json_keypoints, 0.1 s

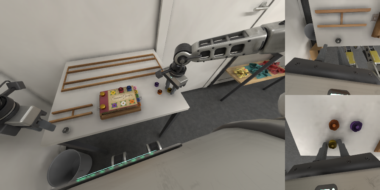R 375 -259 794, 0 0 -100, 98 21 0, 34. L 304 280 864, 0 0 -100, -29 -96 0, 34. Base. Head -17 55. Camera 109 -21 1205, 55 -17 -82, -29 -96 0
{"right": {"points": [375.4, -258.9, 914.0, 348.9, -265.2, 794.0, 401.9, -253.7, 793.9]}, "left": {"points": [304.0, 279.3, 983.7, 296.0, 253.7, 863.6, 311.5, 305.5, 863.8]}, "base": [0.0, 0.0, 0.000], "head": [-0.297, 0.960]}

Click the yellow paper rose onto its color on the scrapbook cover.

{"right": {"points": [375.4, -258.8, 914.8, 365.7, -261.4, 794.8, 385.5, -257.1, 794.8]}, "left": {"points": [304.0, 279.4, 983.6, 296.0, 253.8, 863.6, 311.5, 305.6, 863.7]}}
